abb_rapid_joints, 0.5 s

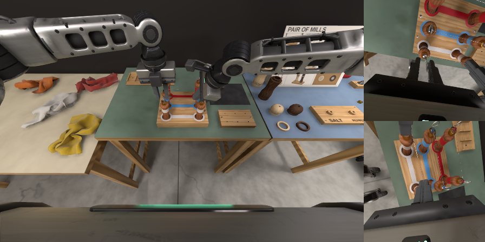R joints 96 38 -105 112 74 -53 -13, 465 -56 155, 33 34 -88, 94 -1 35, 0. L joints 92 27 -93 95 93 -86 67, 451 73 172, 0 -4 -100, -1 -100 4, 22. Torso joints 477. Base. Head 0 55. Camera 112 0 489, 57 0 -82, 0 -100 0
T_ROB_R: MoveAbsJ [96.1,37.8,-105.4,111.9,74.1,-53.2,-12.5], vmax, fine, tool0;
T_ROB_R: g_MoveTo 0.0;
T_ROB_L: MoveAbsJ [92.2,27.0,-92.8,94.9,92.8,-86.1,67.3], vmax, fine, tool0;
T_ROB_L: g_MoveTo 22.0;
Set_torso [477.2];
Set_base [0.0,0.0,0.0];
Set_head [0.0,54.9];

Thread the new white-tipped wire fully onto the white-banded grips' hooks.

T_ROB_L: MoveAbsJ [91.7,27.0,-93.0,94.9,92.3,-85.7,67.3], vmax, fine, tool0;
T_ROB_L: g_MoveTo 0.0;
Set_base [0.1,0.0,0.0];
